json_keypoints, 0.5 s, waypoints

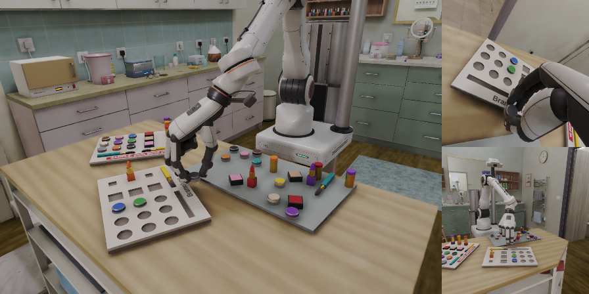R 664 29 56, -1 -1 -100, 83 -55 -1, 22, tips 21 45 176, 34 89 178, 9 87 177, -14 58 81, -31 59 73. Base. Camera 1120 524 421, -69 -60 -40, -65 76 -3
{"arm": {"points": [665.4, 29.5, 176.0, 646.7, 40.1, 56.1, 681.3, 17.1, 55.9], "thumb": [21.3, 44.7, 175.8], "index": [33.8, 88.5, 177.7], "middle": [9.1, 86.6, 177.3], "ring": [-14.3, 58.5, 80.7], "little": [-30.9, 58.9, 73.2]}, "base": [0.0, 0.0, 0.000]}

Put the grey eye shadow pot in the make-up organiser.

{"arm": {"points": [772.1, 78.8, 173.2, 760.4, 85.0, 53.2, 782.3, 70.7, 53.2], "thumb": [22.4, 56.2, 173.0], "index": [32.8, 80.8, 176.0], "middle": [8.9, 81.6, 175.4], "ring": [-14.9, 60.3, 79.6], "little": [-30.4, 59.3, 72.0]}, "base": [-0.1, 0.0, 0.000]}
